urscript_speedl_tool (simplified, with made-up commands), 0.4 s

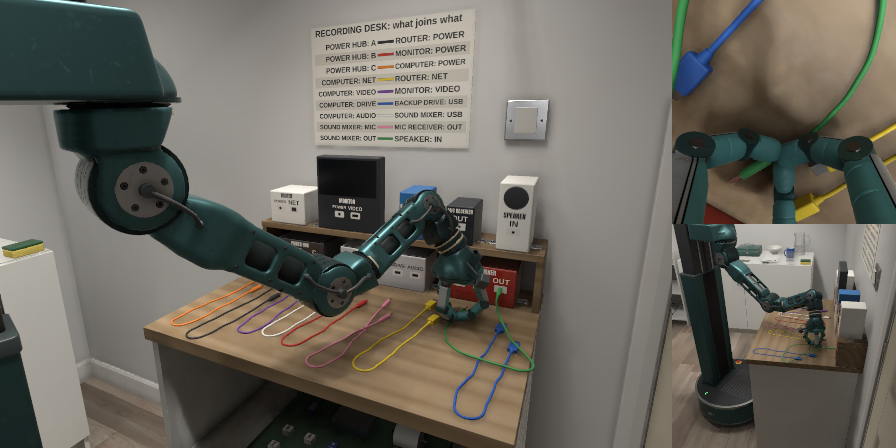R 234 429 817, 0 100 0, -97 0 26, 0, tips 0 -11 137, 2 1 136, -10 6 137. Base. Camera 430, -1 26 97, 100 2 0

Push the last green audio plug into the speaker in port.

speedl(in_tool([-0.004, -0.002, 0.002, 0.32, -0.55, 0.00]), a=5)
rq_move(255)
set_thumb([0.000, 0.000, 0.000])
set_index([-0.002, -0.002, 0.000])
set_middle([0.000, 0.000, 0.000])
set_base([0.000, 0.000, 0.000])
